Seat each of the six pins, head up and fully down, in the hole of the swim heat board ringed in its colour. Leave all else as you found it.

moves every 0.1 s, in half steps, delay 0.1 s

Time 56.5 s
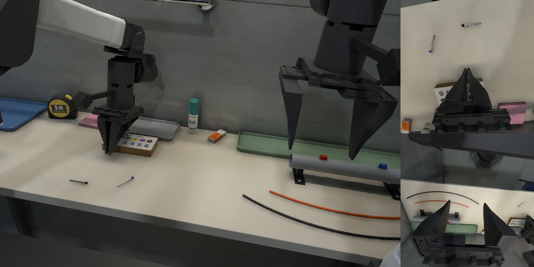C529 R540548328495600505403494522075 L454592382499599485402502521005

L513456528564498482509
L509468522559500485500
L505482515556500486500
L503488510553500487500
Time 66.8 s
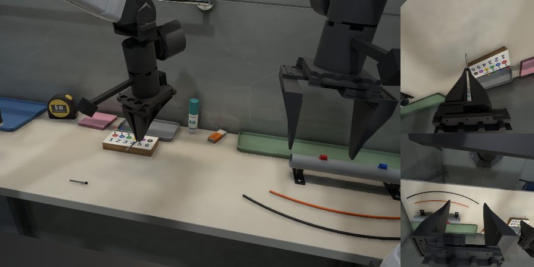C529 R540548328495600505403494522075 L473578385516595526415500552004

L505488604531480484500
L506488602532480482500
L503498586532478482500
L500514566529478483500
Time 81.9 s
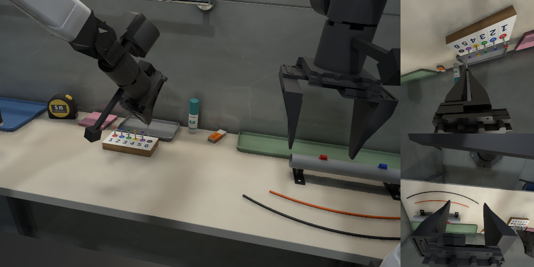C529 R540548329495600505403494522075 L476577399535568564414496551004

L502508494500500500500
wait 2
L501504498500498500500
L501504498501498498500
L501510498
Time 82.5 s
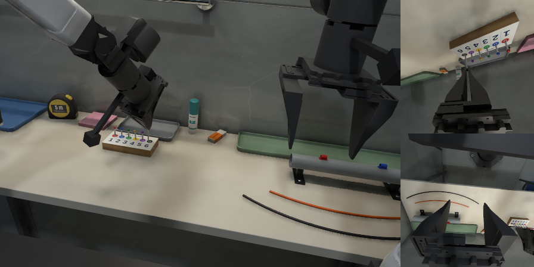C529 R540548329495600505403494522075 L476579397535569564414496551004

L499516496497500501500
L499516496
L501518496
L501520496
L499524497
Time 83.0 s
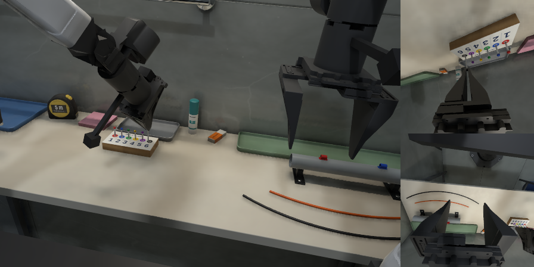C529 R540548329495600505403494522075 L476579397535569564414496551004

L499528496
L498530493
hold
hold
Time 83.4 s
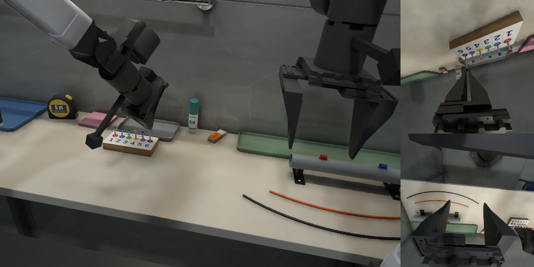C529 R540548329495600505403494522075 L476579398536567565414497551004

hold
L493510491497498501500
L492492493498498499500
L494488494501498498500
hold
L494500498500500500500
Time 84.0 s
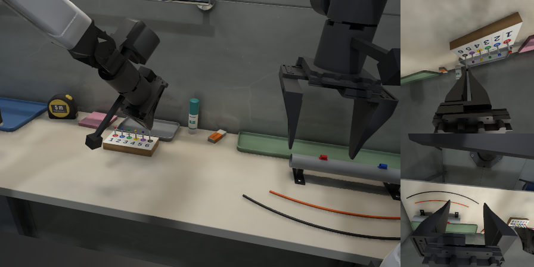C529 R540548329495600505403494522075 L476579398536567565414497551004

L495514496497500501500
L498518495
L497518497
L498522495
L495524496
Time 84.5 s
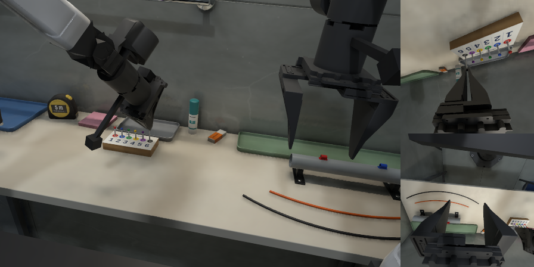C529 R540548329495600505403494522075 L476579398536566565414497551004

L497526497
L499524497
hold
hold
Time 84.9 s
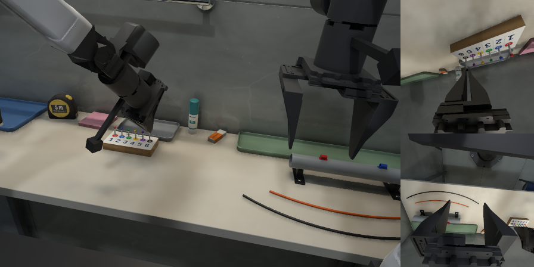C529 R540548329495600505403494522075 L476581398536567565414497550004

hold
hold
L496514499499500502508
L496518501
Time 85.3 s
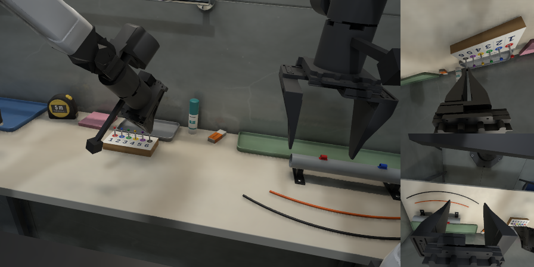C529 R540548329495600505403494522075 L476581398536567565414497551005

L493520502499500502508
L494522500499500502510
L494518500499500502508
L496512501
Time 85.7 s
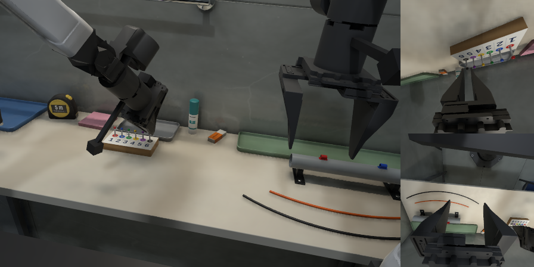C529 R540548329495600505403494522075 L476582399536566566414497550015

hold
L496512501497500501500
hold
hold
hold
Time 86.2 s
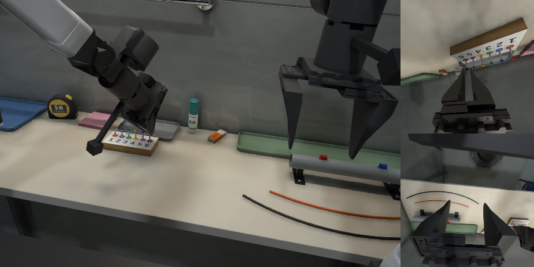C529 R540548329495600505403494522075 L476582399536566565414497550013

hold
L494484498500500500500
L489460494500502500510
L480436484490506503500
L473424475483510507509
L468420470478512509500
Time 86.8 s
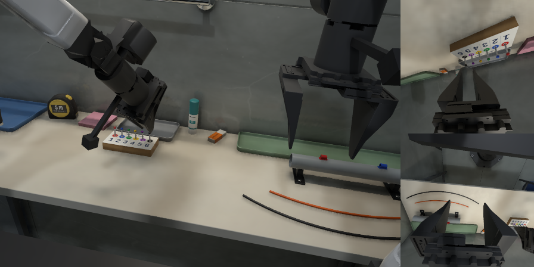C529 R540548329495600505403494522075 L474578397536569562415498552023

L468422465478514509509
L467424461477514511500
L467430461479512512504
L473440467482510508500
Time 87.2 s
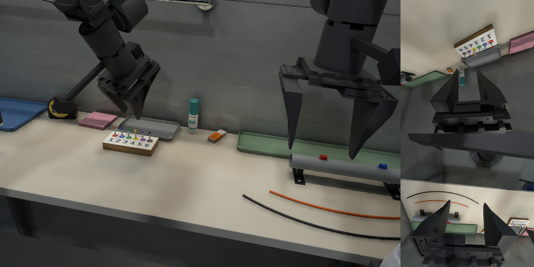C529 R540548329495600505403494522075 L467566389534582546419501559041

L481454476488508504500
L491468488
hold
hold
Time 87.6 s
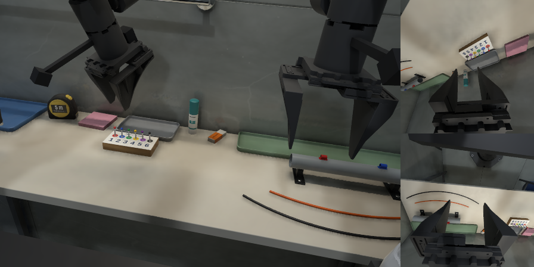C529 R540548329495600505403494522075 L463560383532588535422503563045

hold
hold
hold
hold
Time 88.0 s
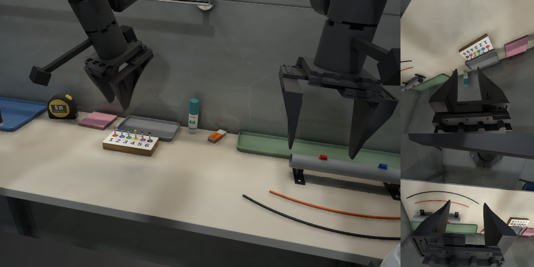C529 R540548329495600505403494522075 L463559383532588535422503563045

hold
hold
hold
hold
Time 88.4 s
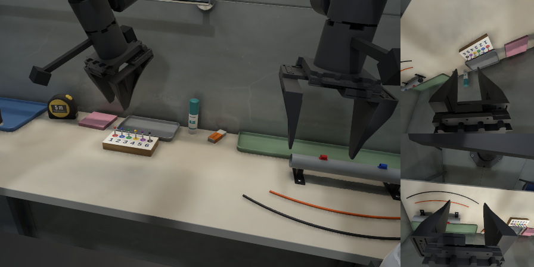C529 R540548329495600505403494522075 L463559383532588535422503563045

done
